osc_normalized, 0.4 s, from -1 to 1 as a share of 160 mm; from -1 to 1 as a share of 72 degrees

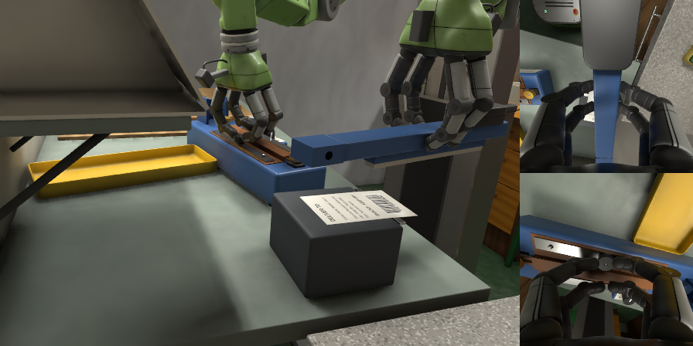R 539 78 76, -16 -5 -99, 28 -96 0, 16, tips 19 -16 131, 18 16 131, -18 9 129, -18 -10 129. L 483 396 160, 0 0 -100, 1 100 0, 29, tips 18 22 146, 18 -22 146, -18 -23 146, -18 22 146. Base. Camera 926 732 292, -50 -79 -35, -85 52 5

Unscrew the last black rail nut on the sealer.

[0.030, -0.042, -0.001, 0.001, 0.002, 0.351, 0.75, 0.000, -0.022, 0.003, 0.000, 0.043, 0.016, 0.000, 0.000, 0.000, 0.000, 0.000, 0.000, 0.000, 0.000, 0.000, 0.000, 0.000, 0.000, 0.77, 0.000, 0.000, 0.000, 0.000, 0.000, 0.000, 0.000, 0.000, 0.000, 0.000, 0.000, 0.000, 0.000, 0.000, 0.000]
